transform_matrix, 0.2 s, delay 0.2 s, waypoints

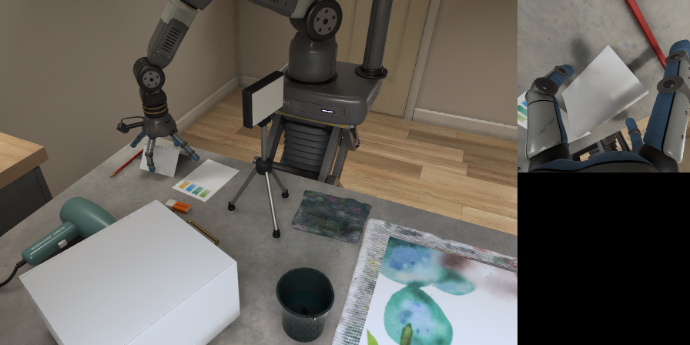R 342 -287 28, -1 0 -100, -100 -9 1, 108, tips 0 -60 123, 96 0 109, 0 61 123, -97 0 108. Camera 1030 334 625, -72 -36 -59, -44 90 -1
matrix: 0.092 -0.996 -0.014 0.342 -0.996 -0.092 0.003 -0.287 -0.004 0.014 -1.000 0.028; gripper: 0.108; thumb: 0.000 -0.060 0.123; index: 0.096 0.000 0.109; middle: 0.000 0.061 0.123; ring: -0.097 0.000 0.108

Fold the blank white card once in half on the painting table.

matrix: 0.091 -0.996 -0.014 0.341 -0.996 -0.091 0.003 -0.286 -0.004 0.014 -1.000 0.031; gripper: 0.091; thumb: 0.000 -0.052 0.123; middle: 0.000 0.050 0.123
